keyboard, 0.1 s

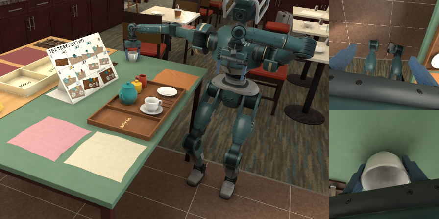R -166 786 2113, 5 99 -15, 95 0 32, 73. L 355 551 1353, 0 100 0, -87 0 49, 110. Base. Camera 810, 4 49 87, 100 -8 0

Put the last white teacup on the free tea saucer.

R> r4 x5
